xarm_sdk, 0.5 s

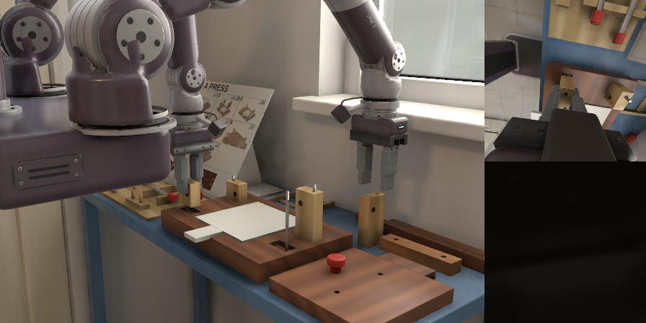R 568 -170 130, -1 0 -100, 3 -100 0, 43. L 333 121 93, -1 -2 -100, 100 1 -1, 23. Base. Camera -213 -820 409, 57 79 -24, 81 -59 -1
right.set_servo_cartesian([567.6, -170.1, 129.6, 179.8, 0.4, 1.5])
right.set_gripper_position(386)
left.set_servo_cartesian([332.9, 121.0, 92.5, -179.7, 0.9, 90.3])
left.set_gripper_position(212)
base.move(0.0, 0.0, 0.0)

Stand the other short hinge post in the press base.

right.set_servo_cartesian([567.3, -170.1, 129.8, 179.8, 0.5, 1.5])
left.set_servo_cartesian([332.4, 120.2, 83.4, -180.2, 0.6, 90.3])
left.set_gripper_position(4)
